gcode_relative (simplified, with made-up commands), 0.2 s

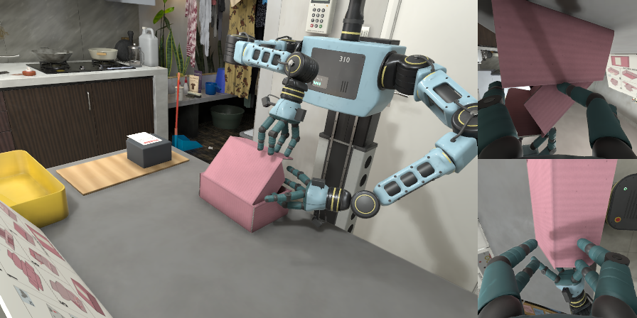R 476 73 1017, 29 -1 -96, -96 2 -29, 57, tips 18 -36 131, 19 37 131, -19 36 131, -19 -37 131. L 504 119 924, 39 -92 -9, 92 39 -7, 73, tips 17 7 130, 19 -82 123, -19 -91 116, -19 81 123. Base. Camera 1120 562 1334, -66 -63 -40, -72 69 8

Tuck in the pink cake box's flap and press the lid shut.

T1 G91 G1 X0.8 Y-0.4 Z-1.5 A0.0 B0.0 C0.0 S56.4
T2 G91 G1 X0.6 Y-0.1 Z-0.1 A3.9 B2.5 C-9.5 S73.1
